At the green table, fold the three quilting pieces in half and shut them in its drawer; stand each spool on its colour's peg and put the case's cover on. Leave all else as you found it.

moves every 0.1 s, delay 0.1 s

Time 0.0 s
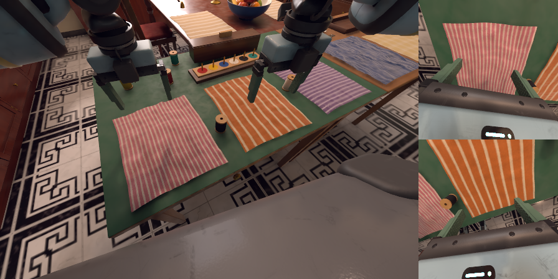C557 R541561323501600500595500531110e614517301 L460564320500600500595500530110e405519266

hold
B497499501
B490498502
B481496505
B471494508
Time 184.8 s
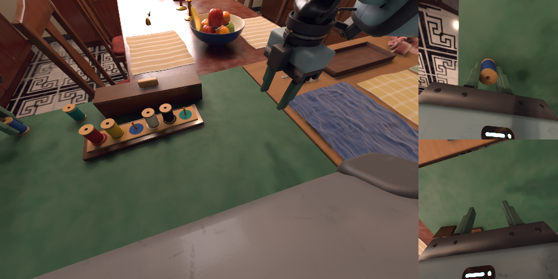C557 R540561319500600500539500408060e615517301 L355585314500600500538500407031e376529239

L500485500
L500479500500499500500
L502472499e502486499
L505468498e502483498
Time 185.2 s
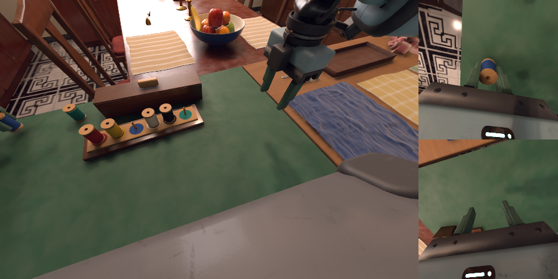C557 R540561319500600500539500408060e615517301 L355579314500600500538500408031e376527239

L515473494e498484490
L525483489e492492483
L532491485e490494478
L534495485e491497479
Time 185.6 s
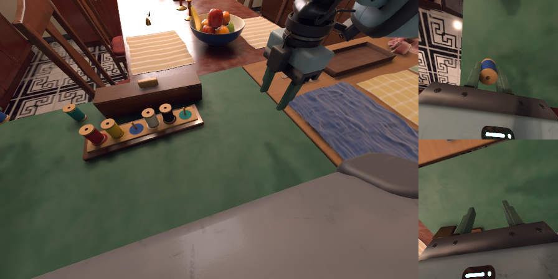C557 R540561319500600500539500408060e615517301 L359569312499600500539500408031e375521235

L535499484e492500482
L536498485e494498485
L536499484e495499487
L535499484e496500489
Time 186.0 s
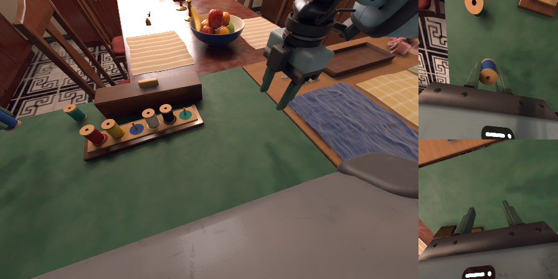C557 R540561320499600500539500408060e615517301 L376567305499600501539501408031e371520227

L535498485e498497493
L535499485e498498493
L535498485500500499500e499497495
L535498484e500496497
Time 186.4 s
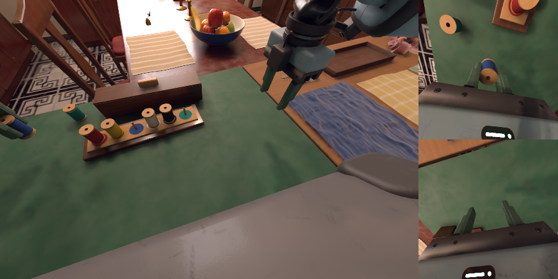C557 R540561319500600500539500408060e615517301 L391566298499600500539501408031e370519224

L535498484
L535498486
L536499489
L537499493
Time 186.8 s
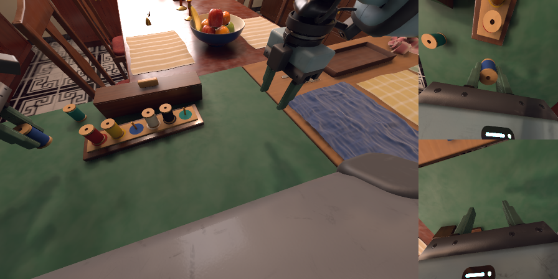C557 R540561319500600500539500408060e615517301 L404565292499600501539501408031e370517223

L538500500e510492519
L538500507e514489524
L537501511e517489527
L536501513
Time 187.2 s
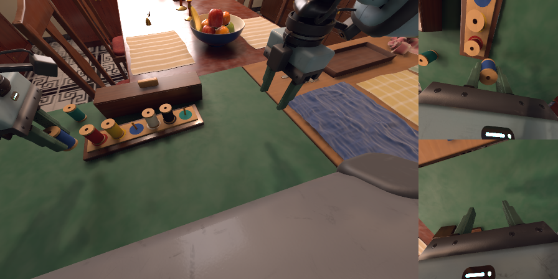C557 R540561319500600500539500408060e615517301 L423565291499600500539501408031e374514230

L535501514
L535501514
L533501513
L530501511
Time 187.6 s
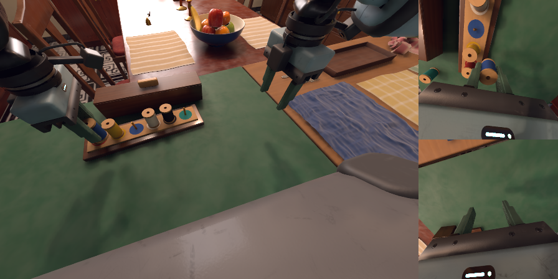C557 R540561319500600500539500408060e615517301 L438566297500600500539500408031e383511243

L524500509e517493516
L519500507e514494512
L512500505
L508501503
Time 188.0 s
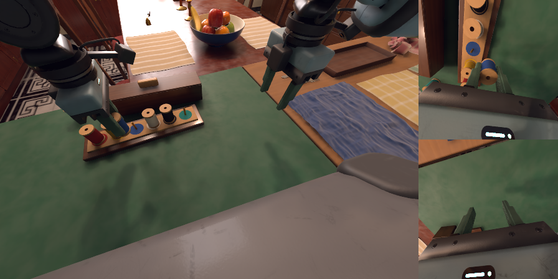C557 R540561319500600500539500408060e615517301 L449566301500600500539501408031e390509251

hold
hold
hold
L499500501
L499500503
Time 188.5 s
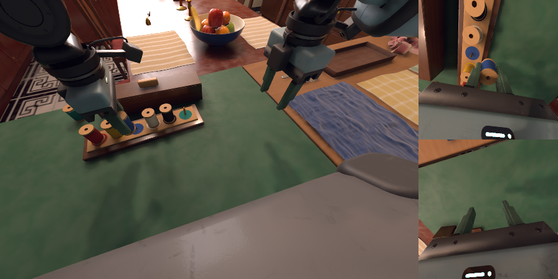C557 R540561319500600500539500408060e615517301 L451566302500600500539500408031e391509252

L498501505
L497501507
L495501509
L495502511
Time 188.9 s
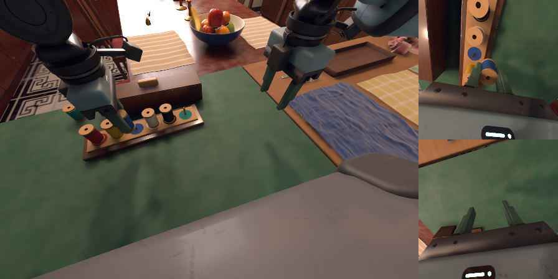C557 R540561319500600500539500408060e615517301 L450566303500600500539500408031e392510253

L494502513
L494502513
L495502512
L495502511
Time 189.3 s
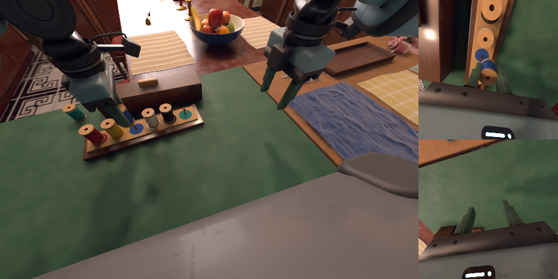C557 R540561319500600500539500408060e615517301 L448567309500600500539500408031e392511254

L496503508
L498504505
L499503502
L500502501
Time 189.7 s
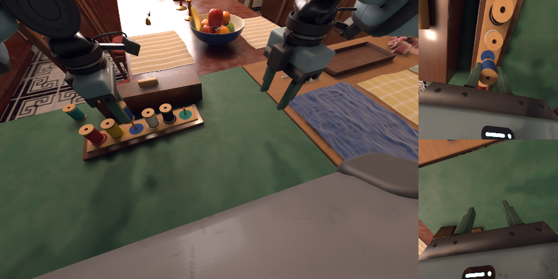C557 R540561319500600500539500408060e615517301 L446568312500600500539500408031e393513256

L500502500
hold
hold
hold
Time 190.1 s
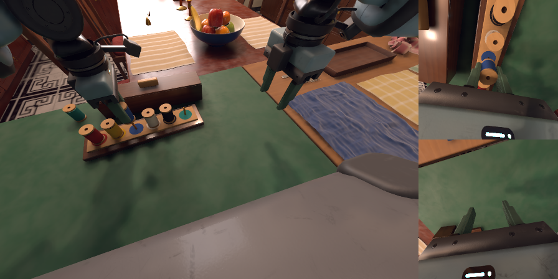C557 R540561319500600500539500408060e615517301 L446569313500600500539500408031e393513256

hold
L500501500
L500503500499500500500
L500504500e501498500
L501505500
L501504500
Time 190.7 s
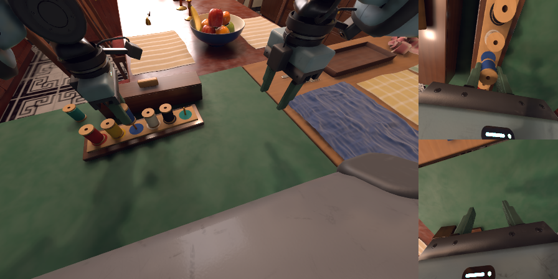C557 R540561319500600500539500408060e615517301 L446570313500600499539500408031e394513256

L500505500
L500505500
L500506500
L500505500
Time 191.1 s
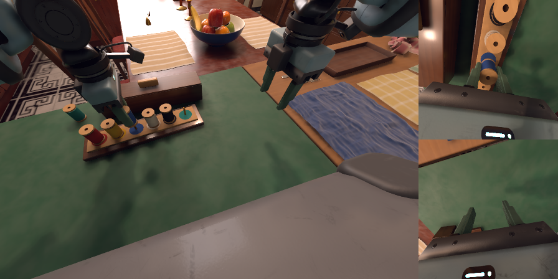C557 R540561319500600500539500408060e615517301 L446572313500600499539500408031e394514256

L500505500
L500505500
L500505500
L500505500
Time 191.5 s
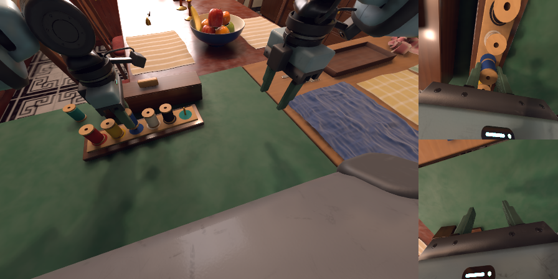C557 R540561319500600500539500408060e615517301 L446575313500600499539500408031e393515257

L500505500
L500505500
L500505500
L499505500
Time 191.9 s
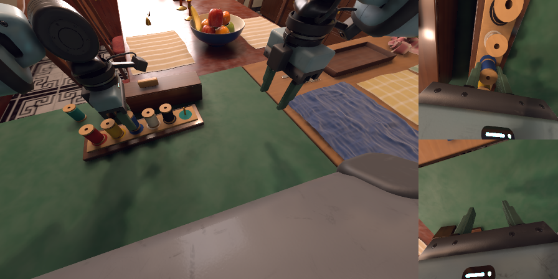C557 R540561319500600500539500408060e615517301 L446577313500600500539500408031e393516257

L499505500
L500505499
L500505499
L500504500
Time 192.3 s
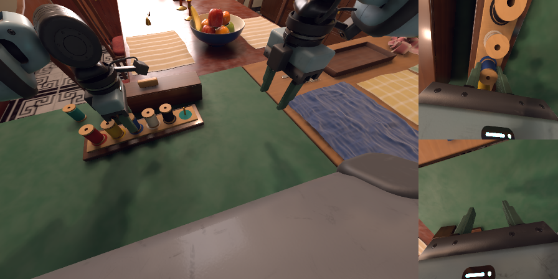C557 R540561319500600500539500408060e615517301 L446579313500600500539500408031e393517257

L500500500
hold
hold
hold
hold
